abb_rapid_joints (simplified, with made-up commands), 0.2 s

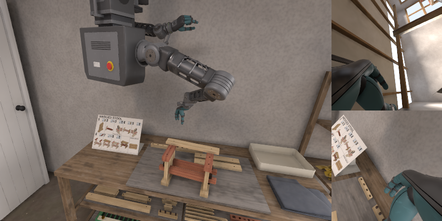R joints 6 73 -47 124 56 -33 -7, 350 -233 369, -1 -1 -100, 60 80 -1, 67, tips 15 6 124, 24 88 126, 6 88 125, -10 40 66. L joints 120 14 -95 110 -34 -27 84, 391 -264 987, 69 -72 1, 64 61 -47, 22, tips 16 -21 124, 15 -72 125, 7 -43 74, -10 -40 66. Torso joints 726. Base. Camera -644 -747 842, 79 51 -34, 55 -83 4
T_ROB_R: MoveAbsJ [6.2,73.4,-46.9,124.0,56.1,-33.0,-6.6], v10, fine, tool0;
T_ROB_R: g_MoveTo 66.6;
T_ROB_R: Set_thumb [14.8,6.0,124.4];
T_ROB_R: Set_index [23.9,87.6,125.6];
T_ROB_R: Set_middle [6.2,87.6,125.3];
T_ROB_R: Set_ring [-9.9,40.2,65.8];
T_ROB_L: MoveAbsJ [120.0,14.0,-94.9,110.0,-33.5,-27.0,83.7], v10, fine, tool0;
T_ROB_L: g_MoveTo 21.8;
T_ROB_L: Set_thumb [15.6,-21.0,124.4];
T_ROB_L: Set_index [14.9,-72.4,125.5];
T_ROB_L: Set_middle [6.6,-43.3,74.2];
T_ROB_L: Set_ring [-9.8,-40.4,66.1];
Set_torso [726.2];
Set_base [0.0,0.0,0.0];

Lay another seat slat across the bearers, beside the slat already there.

T_ROB_R: MoveAbsJ [6.2,73.5,-46.9,124.0,56.2,-32.9,-6.6], v300, fine, tool0;
T_ROB_R: g_MoveTo 67.2;
T_ROB_R: Set_thumb [14.9,5.5,124.4];
T_ROB_R: Set_index [23.9,88.4,125.5];
T_ROB_R: Set_middle [6.1,88.1,125.3];
T_ROB_R: Set_ring [-9.9,40.3,65.0];
T_ROB_L: MoveAbsJ [120.1,14.0,-94.9,110.0,-33.4,-27.0,83.7], v300, fine, tool0;
Set_base [19.0,-48.4,7.4];
